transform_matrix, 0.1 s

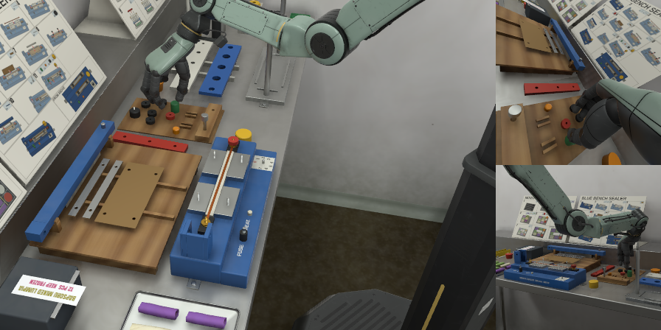R 650 289 63, -1 0 -100, 17 98 0, 34, tips 19 30 149, 31 83 150, 9 83 150, -13 48 80. Base. Camera -379 912 855, 57 -50 -65, -63 -77 4
matrix: -0.985 0.174 -0.011 0.650 0.175 0.985 -0.001 0.289 0.011 -0.003 -1.000 0.063; gripper: 0.034; thumb: 0.019 0.030 0.149; index: 0.031 0.083 0.150; middle: 0.009 0.083 0.150; ring: -0.013 0.048 0.080
base: 0.000 0.000 0.000

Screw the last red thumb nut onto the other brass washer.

matrix: -0.985 0.175 0.001 0.653 0.175 0.985 -0.001 0.290 -0.001 -0.001 -1.000 0.062; thumb: 0.020 0.029 0.149; ring: -0.013 0.048 0.079
